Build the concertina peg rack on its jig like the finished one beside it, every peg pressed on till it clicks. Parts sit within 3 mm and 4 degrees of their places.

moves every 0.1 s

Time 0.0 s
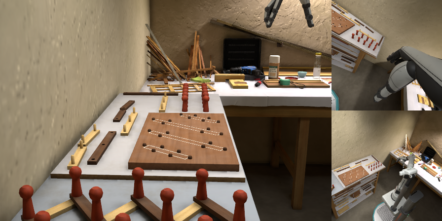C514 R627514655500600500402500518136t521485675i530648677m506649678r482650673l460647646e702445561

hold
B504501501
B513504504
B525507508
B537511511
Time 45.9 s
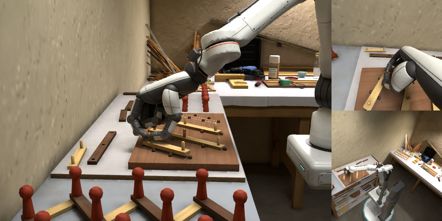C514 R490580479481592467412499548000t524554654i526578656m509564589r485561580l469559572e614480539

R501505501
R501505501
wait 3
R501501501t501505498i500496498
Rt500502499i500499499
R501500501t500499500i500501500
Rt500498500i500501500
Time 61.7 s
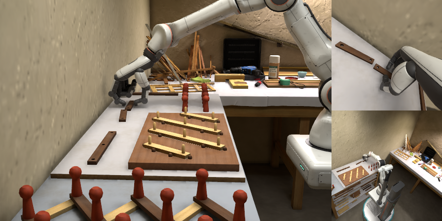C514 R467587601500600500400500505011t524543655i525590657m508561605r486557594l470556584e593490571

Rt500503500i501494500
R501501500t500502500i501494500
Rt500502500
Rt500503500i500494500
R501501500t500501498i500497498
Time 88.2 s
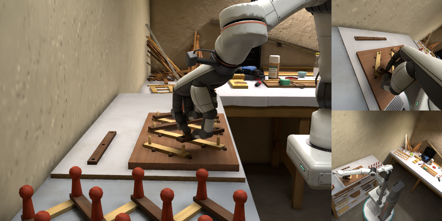C514 R517573467500600500447500585006t524546655i526583657m509564590r485560580l469559572e606490518

R501502501499503501500
R501503501499503501500
R501504501499503501500
R501508501
R501512501
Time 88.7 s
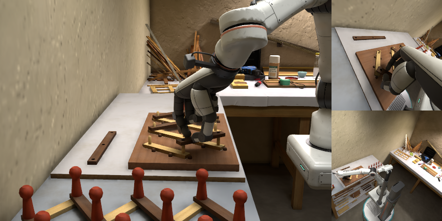C514 R517575467498600499451501587006t524546655i526583657m509564590r485560580l469559572e606490517

R501514501
R501512501
R501507501
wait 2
R501501501t502509496i501492496m500500499
Rt500503499i500497499m500500499
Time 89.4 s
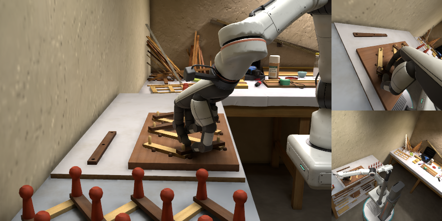C514 R517581467498600499451500587006t524546655i526583657m509564589r485560580l469559572e605491516

Rt500499500i500501500m500500501
R501500501t500498500m500500501
R501499501t500497500i500503500
R501497501t500497500i500503500
R500491501t500495500i499507500m500499502r500499502l500499502
R499485501500499500500t500497500i499506500m500499508r501496504l500499504
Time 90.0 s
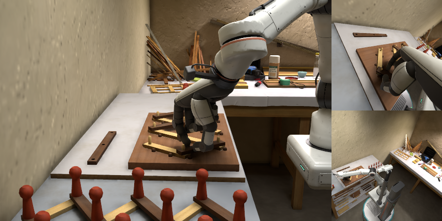C514 R517579467499600499451500587011t524543655i525588657m509563590r485560580l469559573e605490517

R491483504500495500500m500498510r500498508l500498504
R481484507500491500500m500499510r500499506l501498508
R472485510500486500500t500501500m500500507r500500505
R466486511500483500500m499500505r500500503l501500504
R464488512500482501500r500500503l501500502
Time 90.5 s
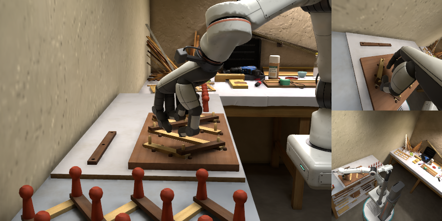C514 R505572471500600499435501576014t524541655i525592657m509562604r486557589l469556582e604489520

R463489512500481501500r500500503l501500502
R464492512500481501500r500500503
R464496512500482501500r500500503l500499502
R463504512500482501500
R464510511499482501500
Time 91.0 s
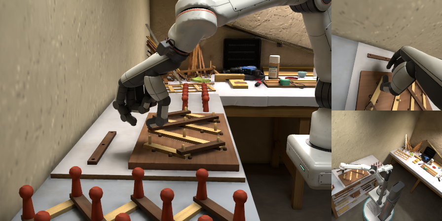C514 R485570477501600500413501549014t524541655i525592657m508561605r486557593l469555585e598490525

R464515512499482502500
R464518512499482502500l501500500
R464519511499482501500
R465518511499482501500
R473514510499486502500
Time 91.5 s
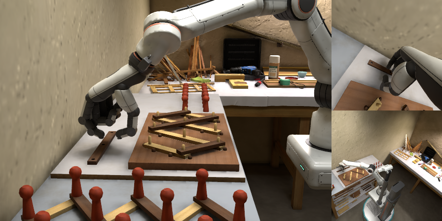C514 R465579482502600501401502516014t524541655i525592657m508561605r486557594l470555585e588496528

R481509507499491502500
R490504503499495502500
hold
hold
hold
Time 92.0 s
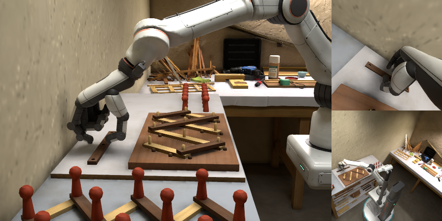C514 R459582484500600500400500507014t524542655i525592657m508561605r486557594l470555585e585498529

hold
R501499501
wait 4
R501504501
R502508501
R502510501
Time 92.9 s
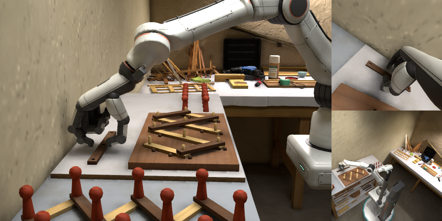C514 R459585484500600500400500507014t524542655i525592657m508561605r486557594l470555585e585498529

R501508501500500500500
R501505501
hold
R501498501500500500500
hold
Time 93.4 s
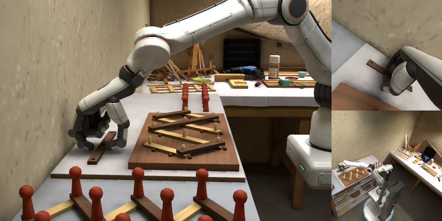C514 R459587484501600500400500507014t524542655i525592657m508561605r486557594l470555585e584498529

Rt500502500i500497500
Rt500505500i500494500
R501500501
Ri501494499
R501500501t500502500i501494499m500501501
R501500501i501494499
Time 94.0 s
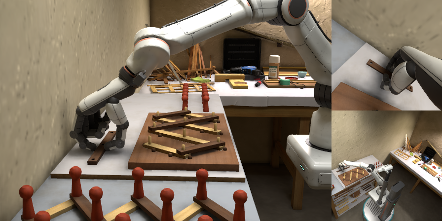C514 R459587484501600500400501508005t524547655i525585657m508561605r486557594l470555585e584499529

Rt500502500i500495500
R501500501t500501499i500498499
R501501501t501505497i501495497m500500496r500500497l500501497
Rt502509495i502491494r500500496l501500496
R501499501t502510496i502490495m500500495r500500496l501501496
R501491500t501512496i502489495m500500495r500500496l501501496
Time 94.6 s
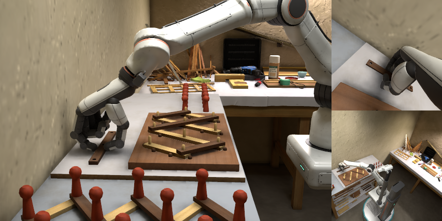C514 R459587484501600500400501508005t525546654i526584656m509562601r486557590l470556581e584499529

R503482500500501500500r500500496l501501496
R509476502500504500500t501512495m500500496r500501496
R516476503500508500500m500500496r500501496l500501497
R524476503500513500500m500500496r500501496l500500497
R530475503500517500500m500500496r499501496l500501497
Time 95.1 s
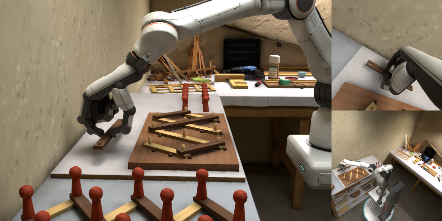C514 R466577485500600500402500520005t525547655i526583657m509562594r486558584l470558576e590494530

R532477504501518500500m501500496r499501496l500501497
R532479504501518499500
R532482504501518499500m500501497r500502498l500501498
R532486504501518499500
R531491504501517499500
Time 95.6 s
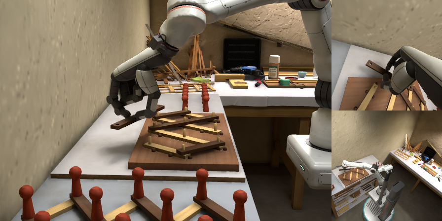C514 R482567487499600499414499551005t525547655i526583657m509563589r486560580l469559572e600488530

R531494504501517498500m500501500r499502499
R532498504501518498500
R532501504501518499500
R532508504501517499500
R530513504500516499500
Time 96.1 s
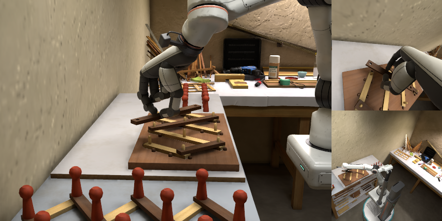C514 R499567489499600500435499576006t525547655i526583657m509564589r485561579l469559572e606485529

R524515504500514498500
R518513503501510498500
R510508501501505499500
hold
R501499501500500499500
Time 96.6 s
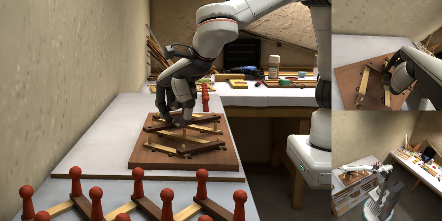C514 R506572489499600500448500585006t525547655i526583657m509564589r485561579l469559572e607485528

hold
R501499501500500499500
hold
hold
hold
R501502502499501500500
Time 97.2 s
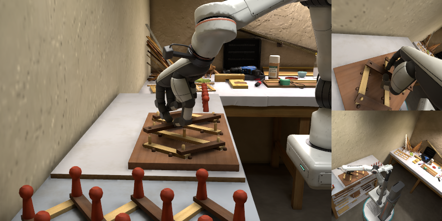C514 R506572489501600500448500585006t525547655i526583657m509564589r485561579l469559572e606486528

R501504502498502499500
R501505502497502499500
R500505502497502499500
R501508501
R501512501
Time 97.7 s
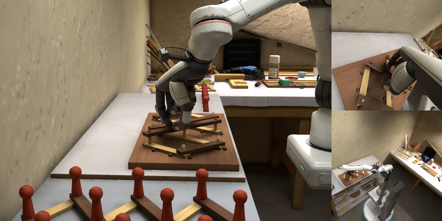C514 R506576490502600496451504587006t525547655i526583657m509564589r485561579l469559572e605486528

R501514501
R501513501
R501507501
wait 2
Rt501506497i500495498
R501500501t500501500i500499500
R501499501t500499500i500501500
Rt500498500i500502500
R501498501t500497500i500503500
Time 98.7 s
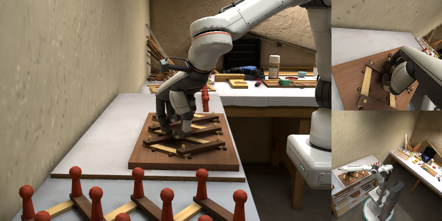C514 R506581490502600496451504587007t524546655i526584656m509564589r485561579l469559572e604487527

R501497501t500496500i500504500
R501491501t500496500i499507500m500498507r500498506l501498505
R501485502t500498500m500497510r500498505l500498504
R501478507m500499512r500497510l501497509
R502474513i499501500m500500509r500499506l500499505
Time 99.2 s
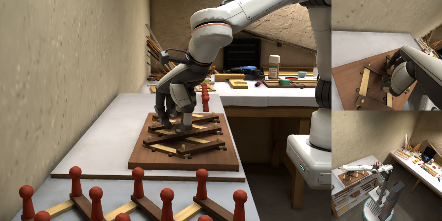C514 R506575491502600496451504587014t524541655i525592656m509561599r486559585l469557577e606485529

R503476515m500501506r500500505l501500504
R503481514r500500503l501500502
R502490509r500500503l501500502
Rl500500502
Rm500500501r500499502l500500502
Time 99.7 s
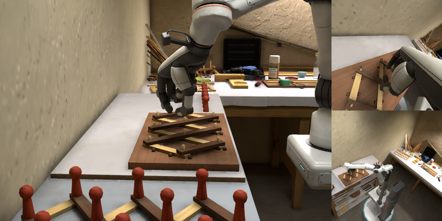C514 R507567496502600496450505587014t524541655i524592656m509562605r486558592l469556583e609483532

Rr500499502
hold
Rt500496505i500505506m499500506
Rt500481517i499522519m498506531
Rt501464522i501541522m497537561
Rt499455515i508544513m498569564
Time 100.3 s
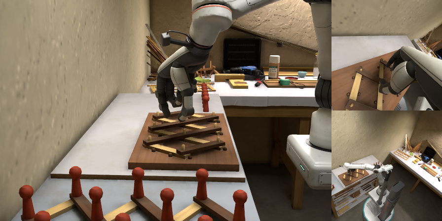C514 R507567496502600496451504587047t524523671i523616676m507567638r486557594l469556584e609483532

Rt499463504i506530502m501579540
Rt497479499i508515498m502546512
Rt498491499i504507499m503525500
Rt498496499
hold
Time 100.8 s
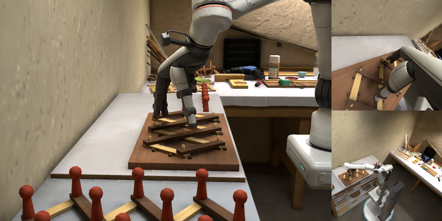C514 R507567496502600496451504587136t522486676i533648677m509647678r486557594l469556584e609483532

hold
Rm500501500
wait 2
R501497507500497501500t500510502i500495501m500495500
R502495513500494501500t500515502i500489501m500490500
R504493521500491501500t500515501i500489500m500489500
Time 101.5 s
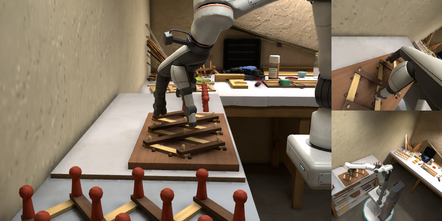C514 R507567498502600497447504585128t521493677i533641680m509644678r486557594l469556584e611482534

R505493527500488500500t500510500m500488500
R505493530500486500500t500509500i500494499m500488500
R505494531500486501500t500511500i500490500m500488500
R505495531500486501500t500511500i500488500m500488500
R505496531500486501500t500509500i500489500m500488500
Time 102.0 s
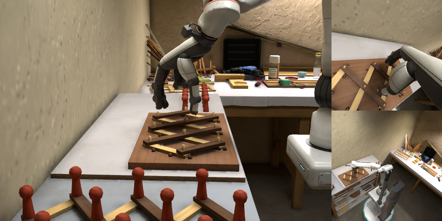C514 R509564514502600497427504568094t521510677i533625678m509625678r486557594l469556584e624477546

R505497531500486501500t500509500i500489500m500488500
R505498531501485501500t500508500i500489500m500488500
R504498531501486501500t500508500i500489500m500488500
R504498531500486501500t500509500i500488500m500488500
R505499530500486501500t500509500i500488500m500489500
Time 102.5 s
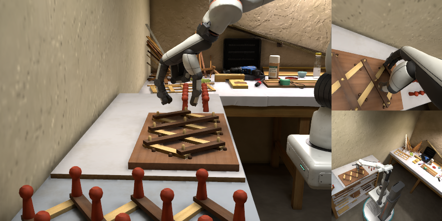C514 R511563530502600498411503545063t521523677i533608678m509606678r486557594l469556584e637475553

R505499531500486502500t500510500i500494500m500495500
R504499530500487502500t500503500i500495500m500496500
R504499531501487501500t501508498i500495499m500495498r500500499l501500499
R505499531501486501500t500502500i500497500m500498500r501500500l501499500
R505500531501485501500t500506499i500497499m500497499r500500499
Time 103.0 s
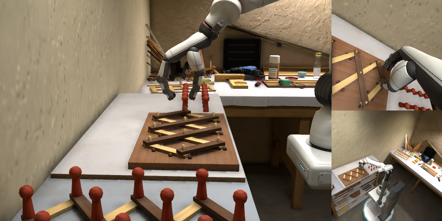C514 R513563547501600498402502519042t522534676i533598678m509597677r486557593l470556584e646475554

R505500530500486500500t501514498i500494499m500494499r500501496l501500497
R504500531500486500500t500501500i500499500m499500500r499500500l500500501
R504499531501486501500t500497501i500503501m500503501l500500501
R504499530501486501500r500500503
R504500530500485500500
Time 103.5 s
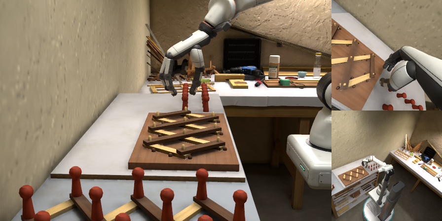C514 R515563563500600499400500492041t522536677i533598678m509598678r486557593l470555584e646475552

R504500531500485500500
R505500530501486501500t500499500
R505501530501486501500
R504503529501486500500
R503506527501487500500
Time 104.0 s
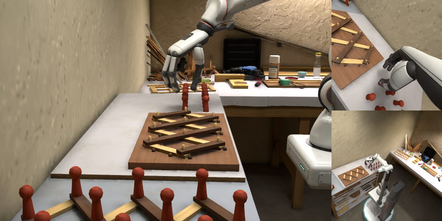C514 R517564579499600499406499466043t521534677i533599678m509598678r486557594l470555585e638475554

R503508521500490500500
R503508514500493499500
R502505507
hold
hold
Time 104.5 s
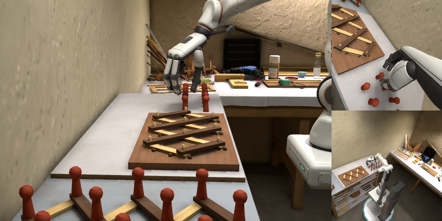C514 R518567586500600499411499455043t521534677i533599678m509598678r486557594l470555585e632475557

hold
hold
hold
R500500499
hold
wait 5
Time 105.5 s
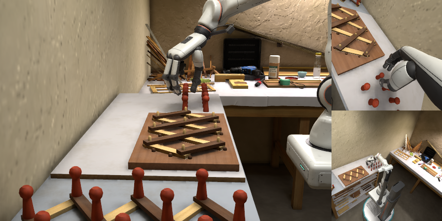C514 R518567585500600500411500455043t521534677i533599678m509598678r486557594l470555585e632475557

R501505500t500506500i500494500m500495500
R502510500501500500500
R502516500i500494500m500495500
R501518500t500505500i500494500m500495500
R500518500t500504500i500494500m500495500
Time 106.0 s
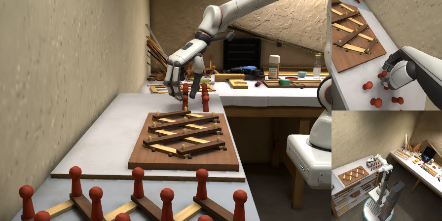C514 R518573585500600500411500455030t522541677i533592678m509593678r486557594l470555585e631476558

R500517500t500504500i500494500m500495500
R501513500t500505500i500494500m500495500
R501508500t500505500i500494500m500495500
R501505500t499505500i500494500m500495500
R501503500t499505500i500494500m500495500
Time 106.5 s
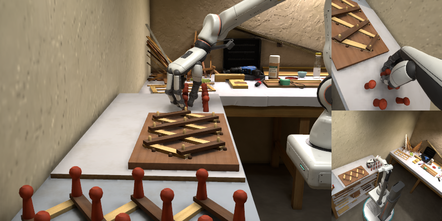C514 R518580586500600500411500455014t522548677i533582679m509584678r486557594l470555585e629476559

R501502500t500505500i500494500m500495500
R500501500t500505500i500498500m500495500
Rt500500499i500499499m500494500
Rt501510497i499492498m500496498r500500498l501500499
Rt502521492i498487495m499492495r500500496l501501496
